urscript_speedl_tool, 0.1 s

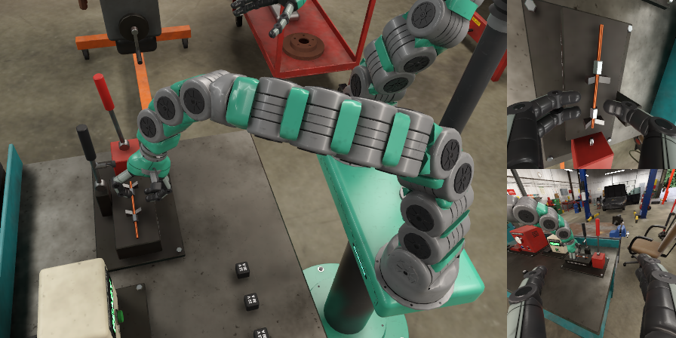R 32 604 1016, -76 27 -59, -60 5 80, 126, tips 0 -75 146, 12 74 147, -12 74 147. L -233 873 667, -33 94 -10, -90 -35 -26, 28, tips 0 24 130, 12 -21 131, -12 -21 131. Camera 961, 3 75 66, 100 -5 0

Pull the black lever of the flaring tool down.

speedl(in_tool([0.000, 0.000, 0.001, 0.00, 0.00, 0.00]), a=5) # right
rq_move(0) # right
set_thumb([0.000, 0.000, 0.000]) # right
set_index([0.000, 0.000, 0.000]) # right
set_middle([0.000, 0.000, 0.000]) # right
speedl(in_tool([-0.031, -0.031, -0.192, -0.66, -0.04, -0.01]), a=5) # left
rq_move(159) # left
set_thumb([0.000, 0.000, 0.000]) # left
set_index([0.000, 0.000, 0.000]) # left
set_middle([0.000, 0.000, 0.000]) # left
